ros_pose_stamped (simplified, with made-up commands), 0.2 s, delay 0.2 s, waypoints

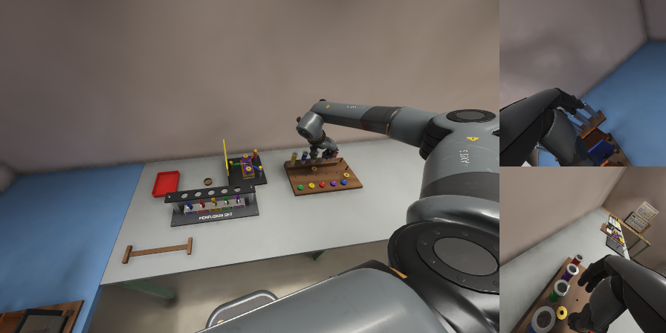R 555 -486 120, 7 -5 -100, -16 -99 4, 46, tips 17 15 124, 26 79 125, 6 78 125, -13 40 67. L 349 602 287, 0 0 -100, -23 -97 0, 96, tips 17 13 122, 29 -106 123, 6 -107 125, -18 -107 121. Base. Head -17 48. Camera 126 -23 650, 64 -20 -74, -30 -95 0
right_pose: {position: {x: 0.5548, y: -0.4856, z: 0.1197}, orientation: {x: 0.996, y: -0.081, z: 0.037, w: 0.025}}
right_gripper: {position: 0.0464}
right_thumb: {thumb_x: 0.0166, thumb_y: 0.0153, thumb_z: 0.1237}
right_index: {index_x: 0.0264, index_y: 0.0786, index_z: 0.1252}
right_middle: {middle_x: 0.0056, middle_y: 0.0780, middle_z: 0.1250}
right_ring: {ring_x: -0.0131, ring_y: 0.0401, ring_z: 0.0667}
left_pose: {position: {x: 0.3487, y: 0.6022, z: 0.2867}, orientation: {x: -0.993, y: 0.117, z: 0.001, w: 0.002}}
left_gripper: {position: 0.0960}
left_thumb: {thumb_x: 0.0169, thumb_y: 0.0127, thumb_z: 0.1220}
left_index: {index_x: 0.0291, index_y: -0.1060, index_z: 0.1235}
left_middle: {middle_x: 0.0056, middle_y: -0.1069, middle_z: 0.1246}
left_ring: {ring_x: -0.0180, ring_y: -0.1070, ring_z: 0.1210}
base: {forward: 0.0000, left: 0.0000, turn_left: 0.000}
head: {pan: -0.302, tilt: 0.834}

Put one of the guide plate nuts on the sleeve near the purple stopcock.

right_pose: {position: {x: 0.5540, y: -0.4857, z: 0.0849}, orientation: {x: 0.996, y: -0.082, z: 0.037, w: 0.025}}
right_gripper: {position: 0.0344}
right_thumb: {thumb_x: 0.0171, thumb_y: 0.0240, thumb_z: 0.1223}
right_index: {index_x: 0.0263, index_y: 0.0732, index_z: 0.1237}
right_middle: {middle_x: 0.0056, middle_y: 0.0724, middle_z: 0.1235}
right_ring: {ring_x: -0.0131, ring_y: 0.0411, ring_z: 0.0667}
left_pose: {position: {x: 0.3487, y: 0.6028, z: 0.2875}, orientation: {x: -0.993, y: 0.117, z: 0.001, w: 0.002}}
